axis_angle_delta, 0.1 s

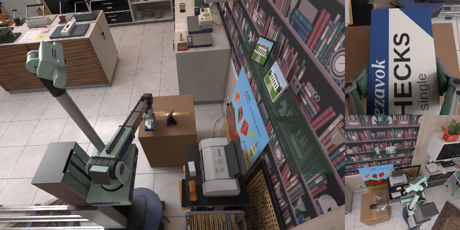R 153 624 737, -1 -63 -78, -100 0 1, 79. Base. Camera 490 -423 2116, -7 63 -77, 100 0 -10

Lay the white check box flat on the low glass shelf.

position: 0.0 0.0 0.1; rotation: -0.90 -0.43 0.00 0.5; gripper: 7.6
base: 0.0 0.0 0.0
